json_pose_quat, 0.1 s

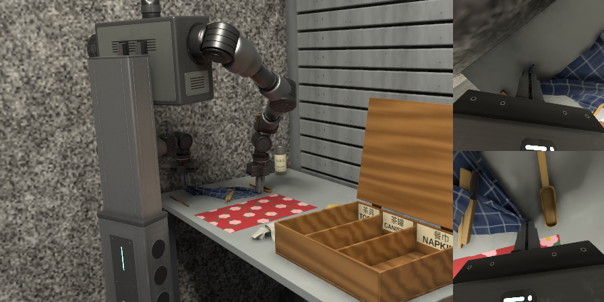R 522 -88 22, 6 13 -99, 91 -42 0, 2. L 397 204 31, 10 4 -99, 34 -94 0, 3. Base. Camera -1256 -1229 639, 79 58 -21, 58 -81 -6
{"right": {"position": [0.522, -0.088, 0.022], "rotation": [0.036, -0.842, -0.535, -0.060], "gripper": 0.002}, "left": {"position": [0.397, 0.204, 0.031], "rotation": [0.011, -0.984, -0.171, -0.052], "gripper": 0.003}, "base": [0.000, 0.000, 0.000]}

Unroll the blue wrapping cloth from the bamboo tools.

{"right": {"gripper": 0.000}, "left": {"position": [0.397, 0.204, 0.027], "gripper": 0.006}}
